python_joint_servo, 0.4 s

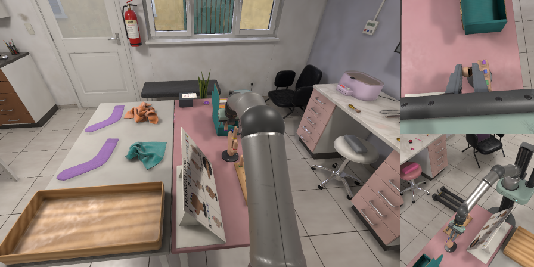R joints 4 49 -3 66 10 32 -13, 812 -67 231, 54 0 -84, 0 -100 0, 16. Torso joints 570. Camera 19 142 794, 78 -7 -62, -9 -100 0
arm.servo_j([0.075, 0.862, -0.053, 1.154, 0.179, 0.558, -0.227])
arm.gripper.move(0.016)
torso.move(0.570)

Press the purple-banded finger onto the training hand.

arm.servo_j([0.087, 0.903, -0.056, 1.073, 0.178, 0.601, -0.223])
arm.gripper.move(0.000)
